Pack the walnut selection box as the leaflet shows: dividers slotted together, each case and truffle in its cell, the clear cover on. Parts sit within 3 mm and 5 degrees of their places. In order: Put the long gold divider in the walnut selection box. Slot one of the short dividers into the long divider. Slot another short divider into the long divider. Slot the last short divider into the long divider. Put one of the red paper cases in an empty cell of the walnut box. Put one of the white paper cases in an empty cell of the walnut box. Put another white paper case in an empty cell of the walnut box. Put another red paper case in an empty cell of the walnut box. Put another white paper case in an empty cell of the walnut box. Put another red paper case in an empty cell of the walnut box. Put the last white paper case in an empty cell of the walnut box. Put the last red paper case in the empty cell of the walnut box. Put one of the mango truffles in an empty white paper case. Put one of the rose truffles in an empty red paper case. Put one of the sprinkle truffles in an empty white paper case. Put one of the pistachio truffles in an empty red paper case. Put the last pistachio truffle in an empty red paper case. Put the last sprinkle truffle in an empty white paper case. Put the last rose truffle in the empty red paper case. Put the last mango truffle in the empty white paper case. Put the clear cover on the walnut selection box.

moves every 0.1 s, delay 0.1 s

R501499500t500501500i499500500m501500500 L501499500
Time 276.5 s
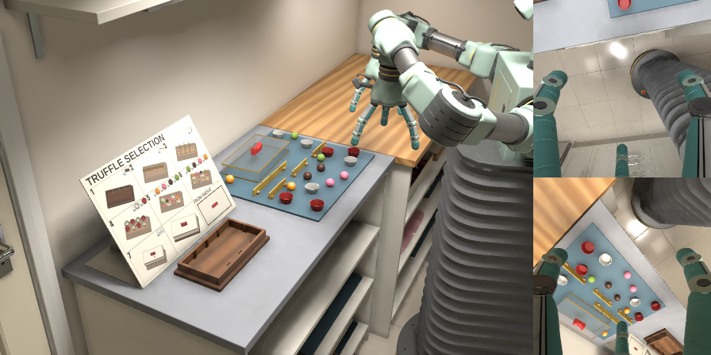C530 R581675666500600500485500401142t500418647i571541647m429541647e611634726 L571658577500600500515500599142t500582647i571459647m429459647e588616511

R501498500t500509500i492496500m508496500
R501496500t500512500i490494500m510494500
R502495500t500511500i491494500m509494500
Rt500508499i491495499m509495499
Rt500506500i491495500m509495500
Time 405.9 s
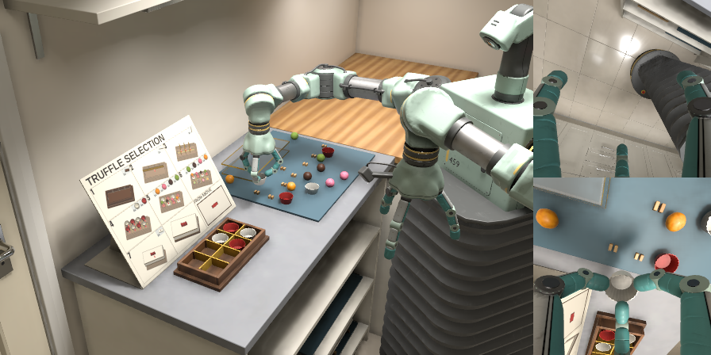C530 R492713617500600500575500434033t500474632i521512633m479512632e541659667 L565658475500600500459500591142t500582647i571459647m429459647e615616429

R485498430500501500500
R485498430
R484498430500501501500
R484498431
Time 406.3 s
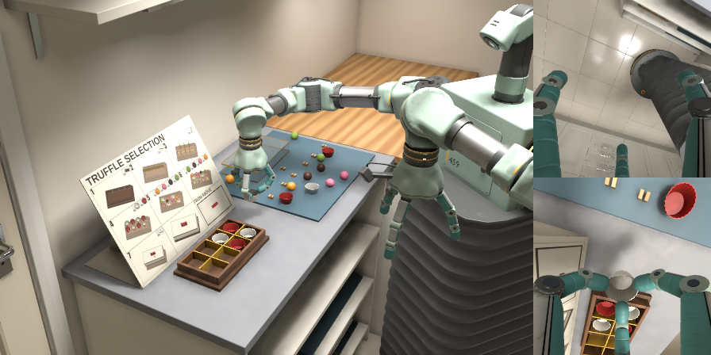C530 R486713594500600500574500433033t500474632i521512633m479512632e529662650 L565658475500600500459500591142t500582647i571459647m429459647e615616429

R483498431500501501500
R483499431
R482500431i497497498m503497498e482492428
R482503433500501500500
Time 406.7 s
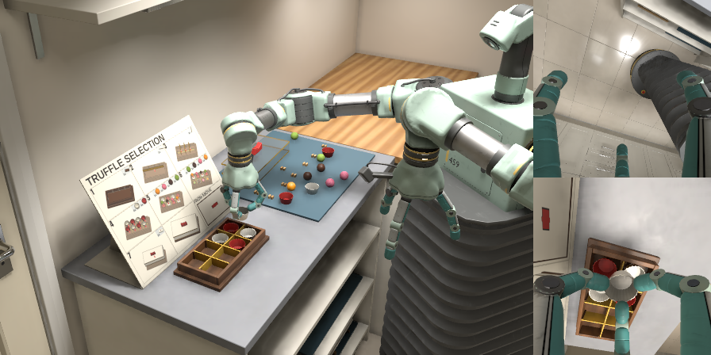C530 R480713571500600500573500432033t500474632i521512633m479512632e521663628 L565658475500600500459500591142t500582647i571459647m429459647e615616429

R482506435
R486514446
R491523463499501501500e501505453
R496528481
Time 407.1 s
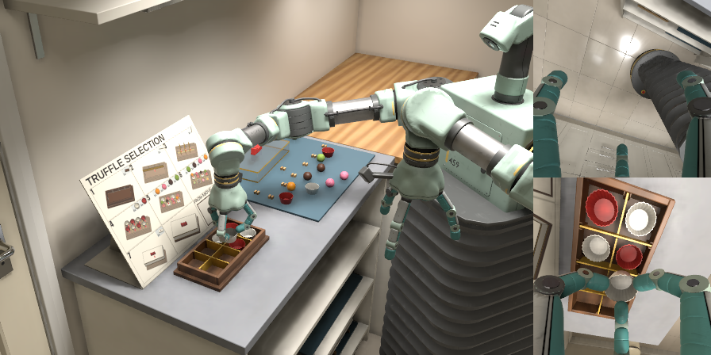C530 R474715549501600501573500432033t500474633i521511632m479511632e518660605 L565658475500600500459500591142t500582647i571459647m429459647e616616429

R499527494
R500520500
R501512502
hold
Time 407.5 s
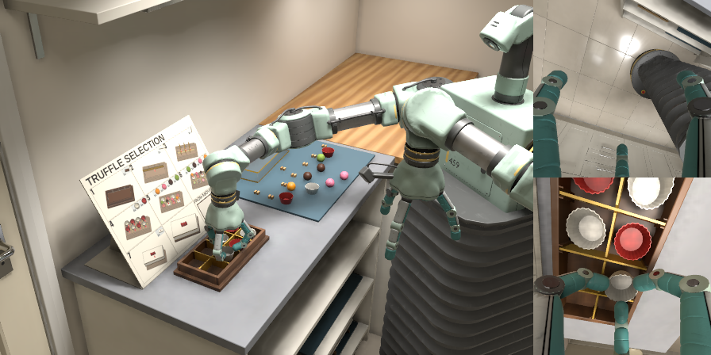C530 R473724544500600500572500431033t500474633i521511632m479511632e518664599 L566658475500600500459500591142t500582647i571459647m429459647e616616429

hold
hold
hold
hold
hold
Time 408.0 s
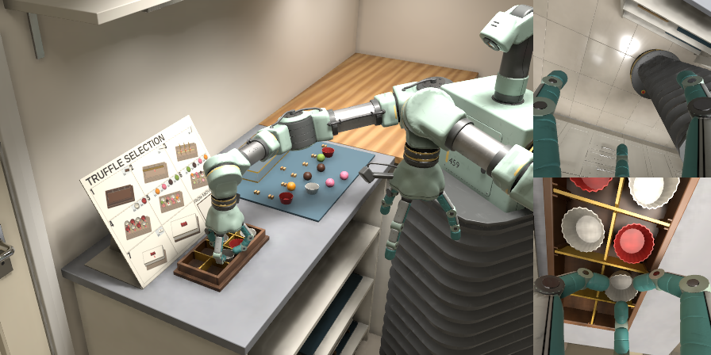C530 R473726544500600500572500431033t500474633i521511632m479511632e519665599 L566658475500600500459500591142t500582647i571459647m429459647e616616429

hold
R502498502
hold
hold
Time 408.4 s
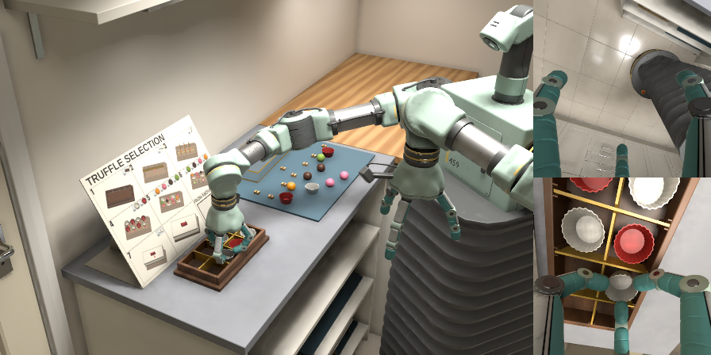C530 R473726545500600500572500431033t500474633i521511632m479511632e519665599 L566658475500600500459500591142t500582647i571459647m429459647e616616429

hold
R501499501
R501500501i498499499m503499499
Rt500501500i499500500m501500500
Rt500499500i501500500m499500500
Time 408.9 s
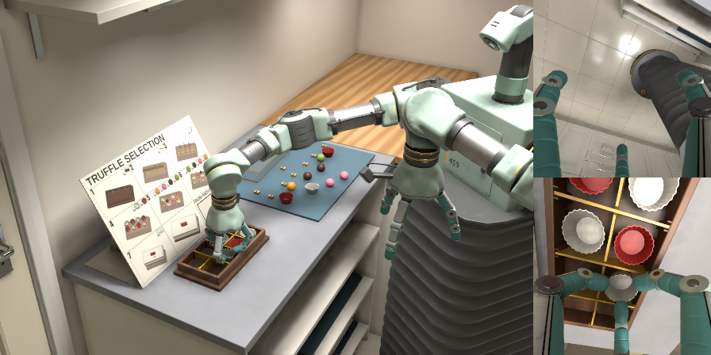C530 R473726545500600500572500431033t500474632i521511632m479511632e519665600 L566658475500600500459500591142t500582647i571459647m429459647e616616429

Rt500497500i502501500m498501500
Ri503501500m497501500
hold
Rt500498501
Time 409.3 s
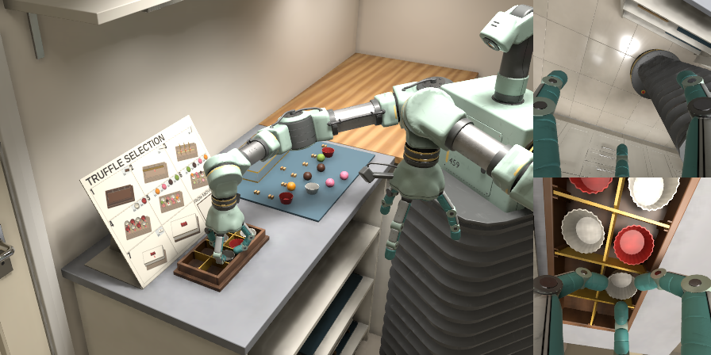C530 R473726545500600500572500431037t500472632i523512633m477512632e519665599 L566658475500600500459500591142t500582647i571459647m429459647e616616429

Rm499501500
Rt500498501m499501500
hold
Rt500498501
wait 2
R503485505t500498501
R506473511500499500500t500494501i503502500m498502500
R515468528500498500500t500497500i503503500
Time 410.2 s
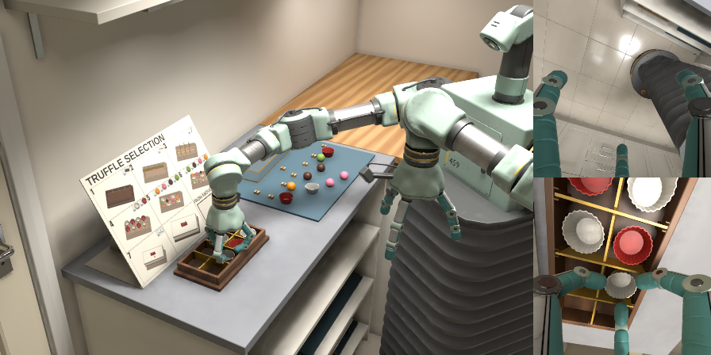C530 R473724545500600500572500431040t500470633i524513633m475513632e519665600 L565658475500600500459500591142t500582647i571459647m429459647e616616429

R525473544500496500500t500499500
R532483559500496500500t500501500m499501500
R534489564500496500500t500501500
R535495566500496499500
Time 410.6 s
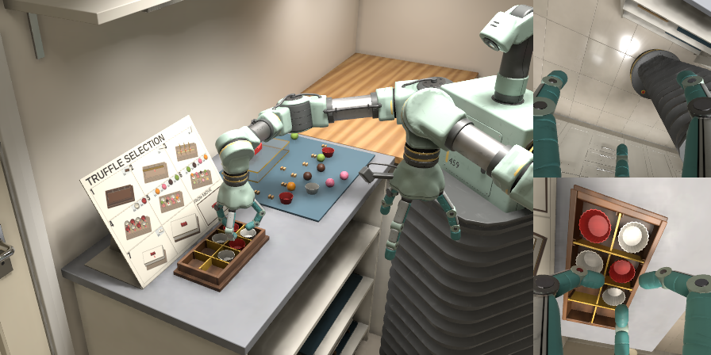C530 R480716559499600500575501434046t500468633i527515633m474515632e518660616 L566658475500600500459500591142t500582647i571459647m429459647e616616429

R536497566500496499500
R536497565500495499500
R536497565500495499500
R536497565501495499500
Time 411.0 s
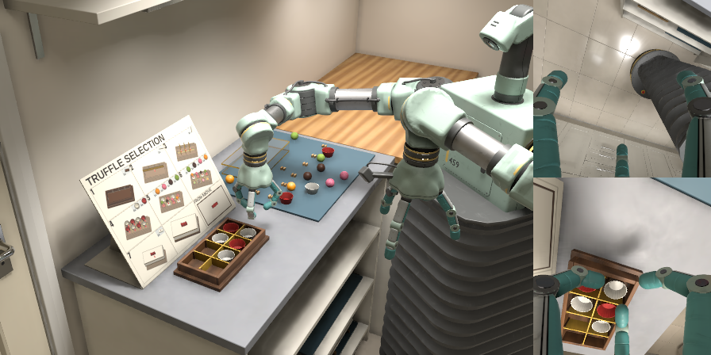C530 R492715581499600499578500438046t500468633i527515633m473515632e524660641 L565658475500600500459500591142t500582647i571459647m429459647e616616429

R536497565501496499500
R536498565501496500500
R535498565500496500500
R535498565500495500500
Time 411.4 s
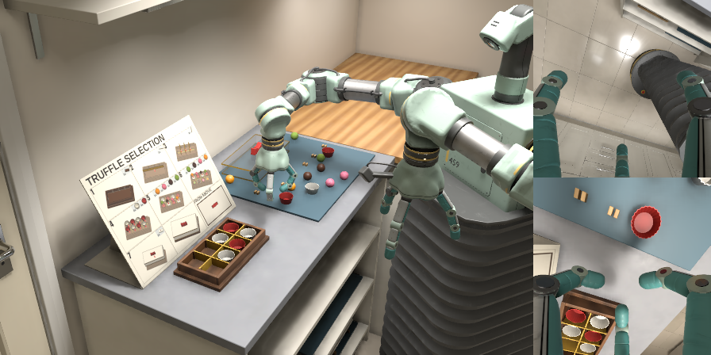C530 R503715603499600500581501442046t500468633i527515633m473515632e536658662 L565658475500600500459500591142t500582647i571459647m429459647e616616429

R535498565500495499500
R536497565500496500500
R536498564500496500500
R536498564500496500500
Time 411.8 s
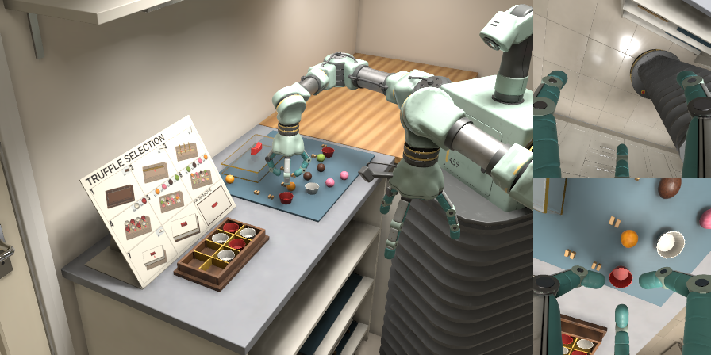C530 R514715625500600500584500446046t500468633i527515633m473515632e554652680 L565658475500600500459500591142t500582647i571459647m429459647e615616429

R536498564500495500500
R535498565501496500500
R535498565501496500500
R535499564500496500500
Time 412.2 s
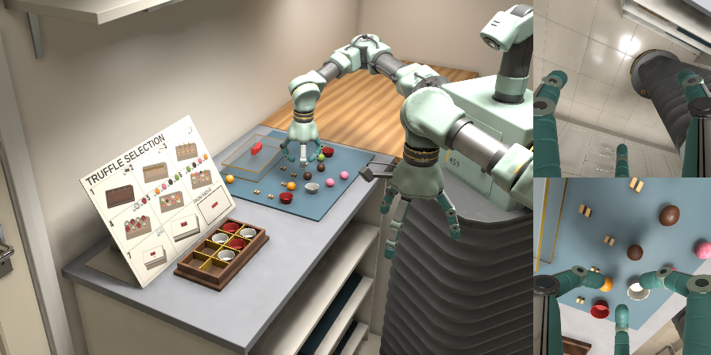C530 R526715646499600500587500450046t500468633i527515633m473515632e575641691 L565658475500600500459500591142t500582647i571459647m429459647e615616429

R536499564500496500500e557475510
R536499564500496500500
R536499564500495500500
R535501564500495500500
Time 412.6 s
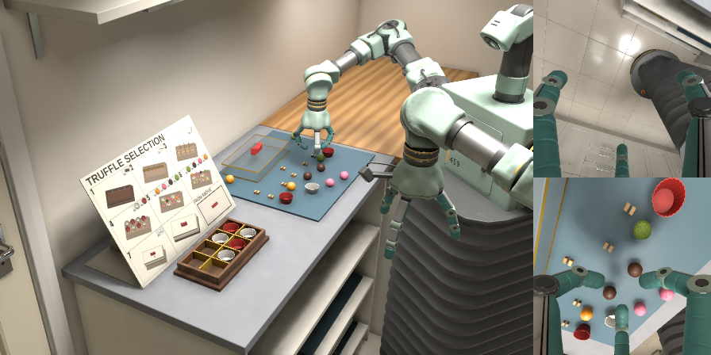C530 R537715668500600500589500454046t500468633i527515633m473515632e595632695 L565658475500600500459500591142t500582647i571459647m429459647e615616429

R533502561501496500500
R529506552501497500500
R523509541501497500500
R515508525
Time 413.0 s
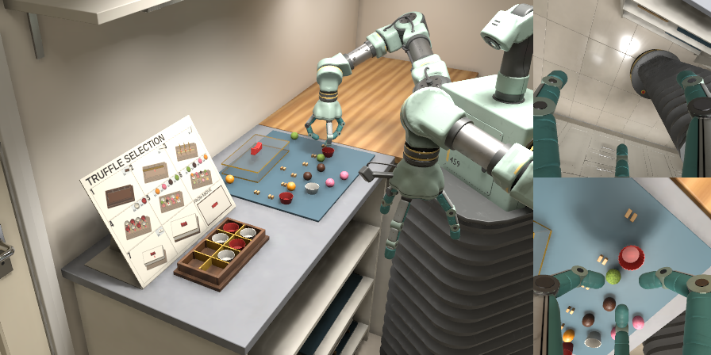C530 R547717687500600500591500459046t500468633i527515633m473515632e609626695 L566658475500600500459500591142t500582647i571459647m429459647e615616429

hold
R503500504
hold
hold
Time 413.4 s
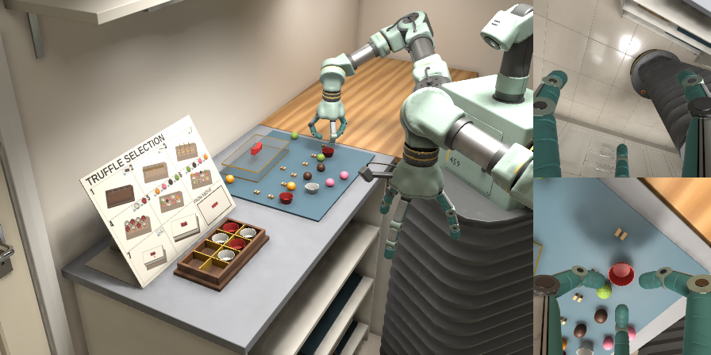C530 R549719692500600500592500460046t500468633i527515633m473515632e611626695 L565658475500600500459500591142t500582647i571459647m429459647e615616429

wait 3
R501498498e502505501
R501498497e501505501
Re499502500
hold
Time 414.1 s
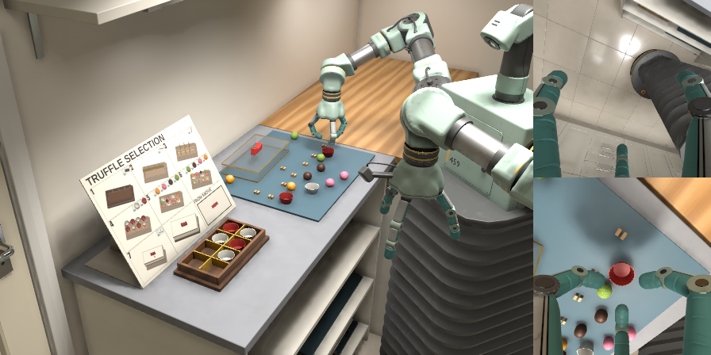C530 R549718692500600500592500460046t500468633i527515633m473515632e612627695 L565658475500600500459500591142t500582647i571459647m429459647e615616429

hold
hold
hold
R502505500500494500500
R502511500500489500500
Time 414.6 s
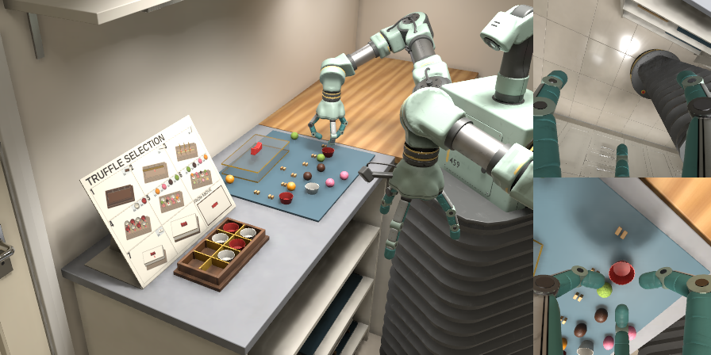C530 R549718691500600500592500460046t500468633i527515633m473515632e612626695 L565658475500600500459500591142t500582647i571459647m429459647e615616429

R502517500500486500500
R501520500500488500500
R501520500500491500500
R501517500
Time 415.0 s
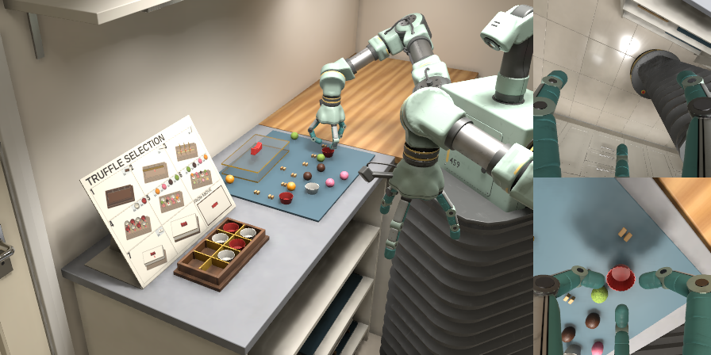C530 R550723692500600500596500472046t500468633i527515633m473515632e610628696 L565658475500600500459500591142t500582647i571459647m429459647e615616429

R501511500
hold
hold
Rt500503500i496498500m503498500
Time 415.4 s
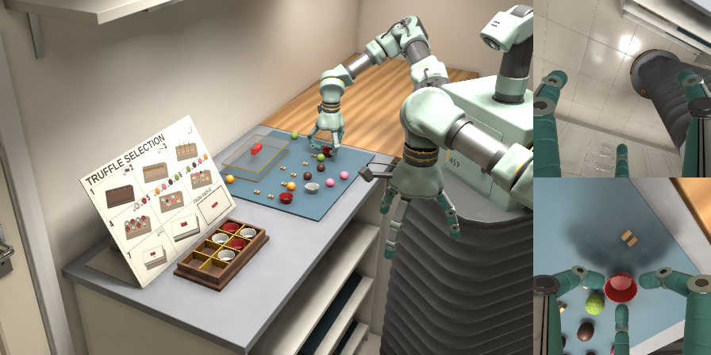C530 R549728692500600500597500476046t500468633i527515633m473515632e608630696 L565658475500600500459500591142t500582647i571459647m429459647e615616429

Rt500504500m504498500
Ri496497500m504498500
Rt500506500i496497500m504498500
Ri496497500m504498500
